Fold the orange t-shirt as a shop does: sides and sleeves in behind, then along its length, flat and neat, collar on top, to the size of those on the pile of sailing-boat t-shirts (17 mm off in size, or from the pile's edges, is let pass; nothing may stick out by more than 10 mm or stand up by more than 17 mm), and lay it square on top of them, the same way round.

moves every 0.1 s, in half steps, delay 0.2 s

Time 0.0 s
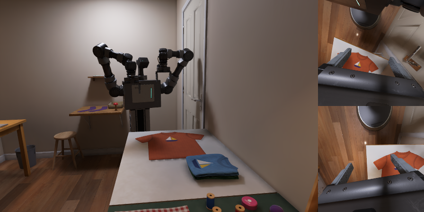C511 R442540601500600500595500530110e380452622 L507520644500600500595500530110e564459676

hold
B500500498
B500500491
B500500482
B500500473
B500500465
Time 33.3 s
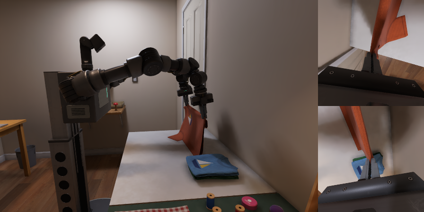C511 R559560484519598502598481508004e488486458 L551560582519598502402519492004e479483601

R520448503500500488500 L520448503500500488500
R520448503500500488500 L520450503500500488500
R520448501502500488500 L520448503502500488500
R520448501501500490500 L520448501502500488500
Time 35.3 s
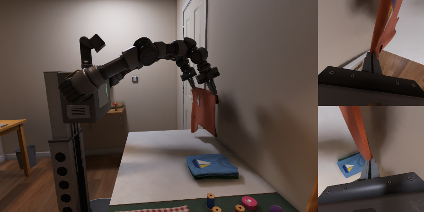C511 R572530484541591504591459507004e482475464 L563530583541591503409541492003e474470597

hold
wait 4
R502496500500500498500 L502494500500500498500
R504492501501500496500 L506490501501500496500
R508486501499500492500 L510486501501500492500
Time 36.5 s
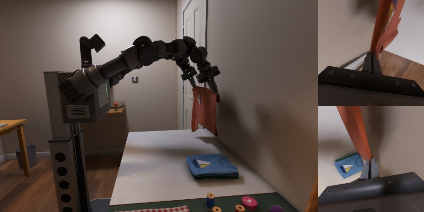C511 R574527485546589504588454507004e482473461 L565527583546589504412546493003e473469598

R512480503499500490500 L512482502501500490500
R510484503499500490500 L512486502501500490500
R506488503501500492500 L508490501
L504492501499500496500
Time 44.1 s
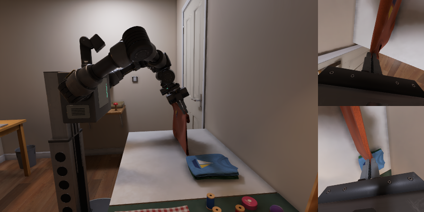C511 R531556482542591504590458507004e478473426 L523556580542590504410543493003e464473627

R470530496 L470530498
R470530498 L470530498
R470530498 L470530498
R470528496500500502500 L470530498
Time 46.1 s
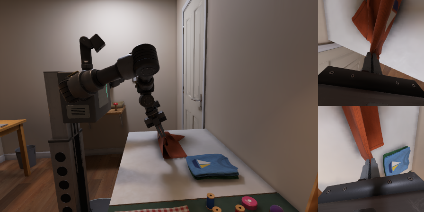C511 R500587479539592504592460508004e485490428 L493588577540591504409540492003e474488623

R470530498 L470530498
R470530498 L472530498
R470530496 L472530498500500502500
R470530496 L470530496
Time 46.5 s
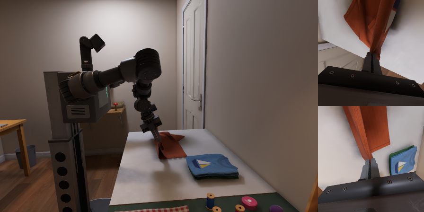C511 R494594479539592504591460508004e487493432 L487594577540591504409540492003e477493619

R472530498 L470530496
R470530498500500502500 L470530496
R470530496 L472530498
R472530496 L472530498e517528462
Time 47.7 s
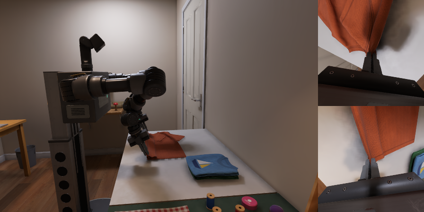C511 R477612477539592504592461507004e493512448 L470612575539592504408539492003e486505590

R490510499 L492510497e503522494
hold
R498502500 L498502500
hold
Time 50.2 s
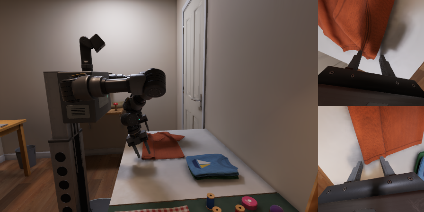C511 R475611477531595502595469508050e492509441 L468611575529596503405529492050e484504606

R506468501500500516500 L517454496498500516500e472460563
R514460502500500514500 L533446492498500514500e472446549
R526456503498500512500 L546446490498500514500e472444533
R534454504498500512500 L554448489498500514500
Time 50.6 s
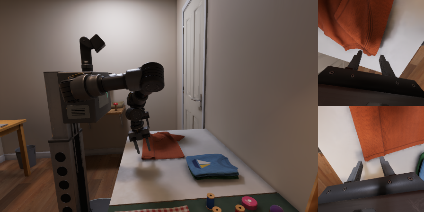C511 R476605477519598502598480508050e489502433 L470603574517599501402517492050e478497619

R542454503498500512500 L560454487498500514500
R546458504498500512500e485462476 L562466488498500512500
R548468504498500512500e490474487 L560480487499500508500
R546478504501500510497e493484493 L558490489499500504497
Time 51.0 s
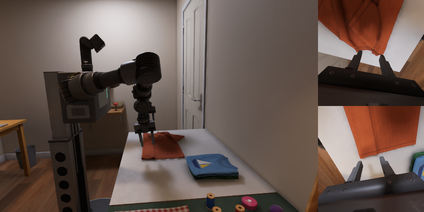C511 R483595478511599501599489508050e486493427 L481593572507600500401507492050e474489622

R546488504 L558496489
R548492502500500502500 L558496487500500502497
R548494504 L560496485
R550494504500500502500 L562494486
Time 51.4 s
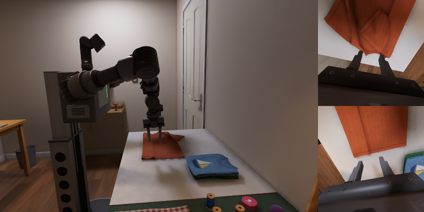C511 R493591479505600501600495508047e485491426 L493591569504600500400504492046e476489618

R550496504 L564496486500500500500
R552496505500500502496 L564496486500500502497
R552496505 L566498486
R556496505500500502495 L568498484
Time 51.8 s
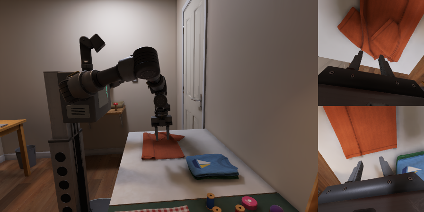C511 R503590479503600501600497508047e486491428 L506590566503600500400503492043e479490612

R556496505 L568498484500500500500
R556496505 L568496484
R552498505500500500500 L565498484500500502500
R548500504500500502500 L558500485500500500497
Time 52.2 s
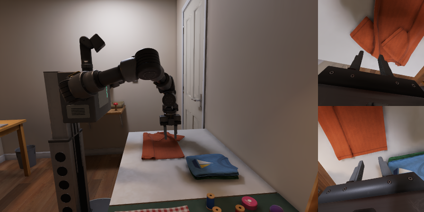C511 R515589480502600500600498508042e487492432 L520589563501600500400501492043e482492603

R542500503 L552500486500500500500
R534498504500500500497 L544498489
R526498503500502500497 L531498492
R518498502 L521498495e507518477
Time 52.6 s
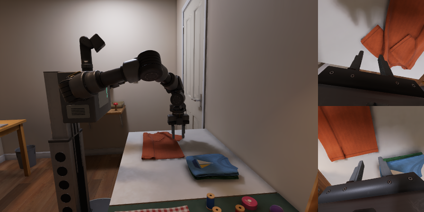C511 R524589481500600500600500508042e489493437 L532589560500600500400500492040e485495592

R510500499 L512500498e503512488
Le501504496
hold
hold
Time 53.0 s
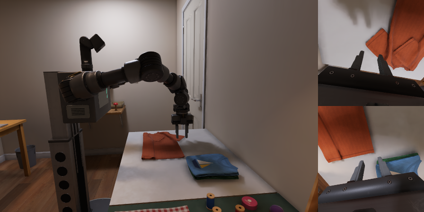C511 R527589481500600500600500508039e489494439 L536589559500600500400500492040e485497589

R500498500
hold
hold
hold
R498510500 L500510500
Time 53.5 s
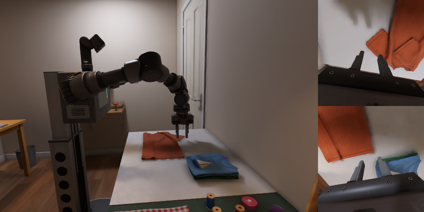C511 R527589481500600500600500508039e489494439 L536589559500600500400500492040e485497589

R498522500500498500497e503506506 L498522500500500500496
R496536499e505516507 L498536500
R496546499498500500497 L500546500500500502493
R496552499 L500552500
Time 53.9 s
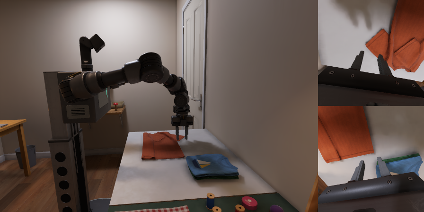C511 R527593481500600500600500509036e490496440 L536593559500600500400500492037e486500589

R498552500500500500497 L500552500
R496552499 L498552500
R496550499 L498550500502500498496
R494550499 L498552498e505546495
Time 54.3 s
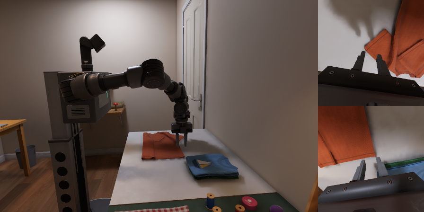C511 R526604481500600500600500508031e491503441 L536604559499600500400499492033e487508588

R494550497500500500497 L498550498e504548497
R496542499 L498542500e502540498
R498530500 L500528500
L500514500
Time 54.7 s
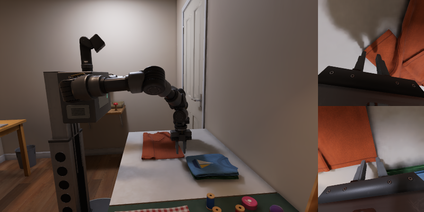C511 R526614481500600500600500508028e492510442 L536614559500600501400500492029e487516587

R498504500 L500504500500500500500
R500498500
hold
hold
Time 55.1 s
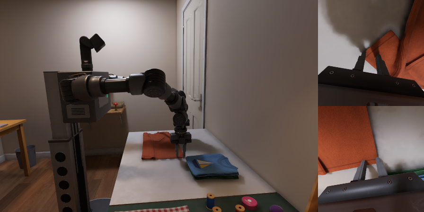C511 R525616481500600500600500508028e492511442 L536616559500600500400500492029e488518586

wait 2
R500502500 L498500500
R500504500 L498504502
R500506500 L500506502
R500506500 L500506500
R498506500 L500506498
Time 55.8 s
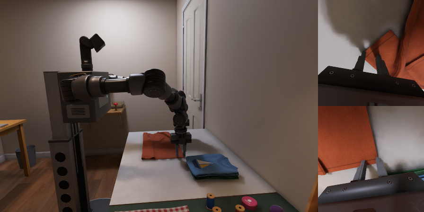C511 R525616481500600500600500508028e492512442 L536616559500600500400500492029e487518586

R498506500 L500506500
R500506500 L500506500500500500497
R500506500 L500506500
R500506500
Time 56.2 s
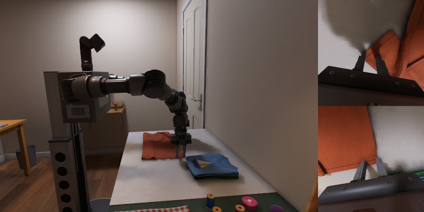C511 R525617481500600500600500508028e492513442 L536617559500600500400500492029e487519586

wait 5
R500506500500500500490 L500506500500500500490
R500506500500500500490 L500506500500500500490
R500506500500500500490 L500506500500500502490
L500506500500500502504
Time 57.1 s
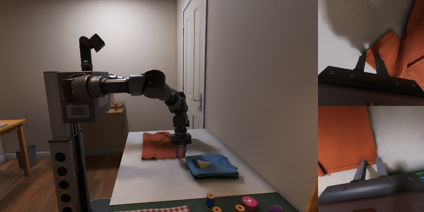C511 R525617481500600500600500508028e492513442 L536617559500600500400500492021e487519586

hold
R500508500
R500508500500500500493 L500506500500500500490
R500506500 L500506500500500500490
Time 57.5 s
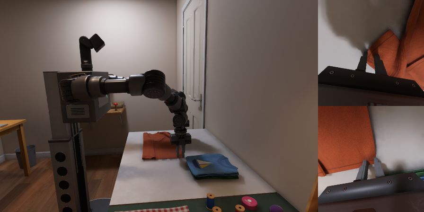C511 R525617481500600500600500508019e492513442 L536617559500600500400500492021e487519586

L502506500500500500490
hold
R502506500500500500494 L500506500500500502494
R502508500500500500494 L500506500500500502494
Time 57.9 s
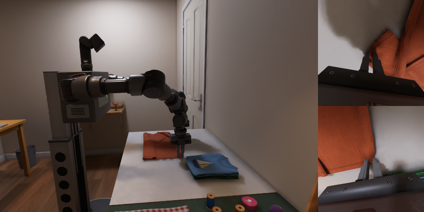C511 R525617481500600500600500508012e492513442 L536617559500600500400500491011e487519586

hold
R502506498
hold
L502508500
hold
L500506500
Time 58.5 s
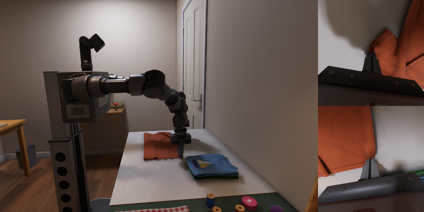C511 R525617481500600500600500508003e492513442 L536617559500600500400500491002e488519585

hold
R500508500
hold
hold
R502506500
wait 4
R500508498
hold
R500506500
L502508500
hold
L500506500
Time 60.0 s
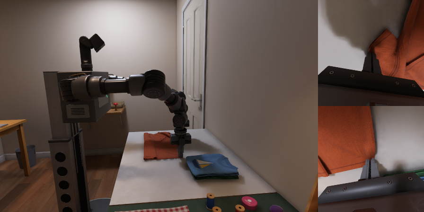C511 R525617481500600500600500508003e492513442 L536617559500600500400500491002e488519585

R502508500
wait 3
R500506498
hold
L500508500
hold
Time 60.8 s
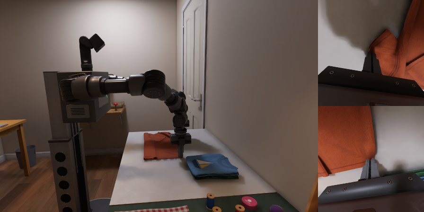C511 R525617481500600500600500508003e492513442 L536617559500600500400500491002e487519586

R500508500 L500506500
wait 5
R500506498
L500508500
hold
R500508500 L500506500
hold
hold
hold
hold
R500506498
L500508500
hold
R500508500 L500506500
hold
hold
hold
R500504498 L502502500
R500502498 L502498502
R500498498500500502495 L504488502
